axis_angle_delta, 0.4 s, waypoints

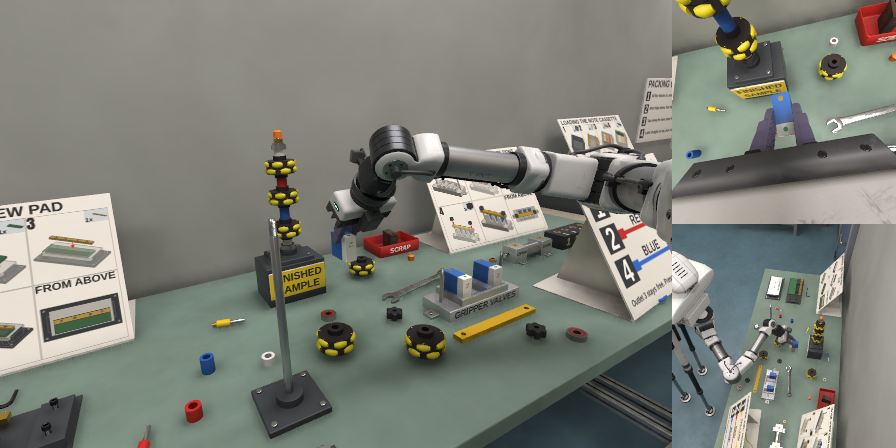R 743 181 1019, 64 19 -74, 29 -96 0, 23. Base. Camera 82 354 1238, 93 -22 -28, -25 -97 -5

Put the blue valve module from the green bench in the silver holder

position: -3.0 -14.7 -0.5; rotation: 0.01 0.21 -0.98 2.0; gripper: 0.1
base: 0.0 0.0 0.0
